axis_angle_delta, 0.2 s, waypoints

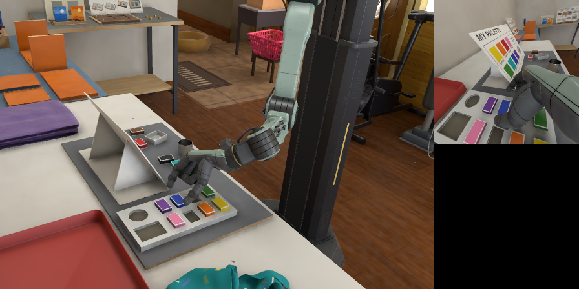R 624 242 58, 66 6 -75, 9 -100 0, 45, tips 19 12 149, 20 99 150, 8 52 89, -14 48 79. Base. Camera 1016 1057 689, -46 -75 -47, -87 49 6

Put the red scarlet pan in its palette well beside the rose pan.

position: -1.1 -3.3 1.1; rotation: 0.01 1.00 0.00 1.5; gripper: 4.4; thumb: 0.0 0.1 0.0; index: 0.0 0.0 0.0; ring: 0.0 0.0 0.0
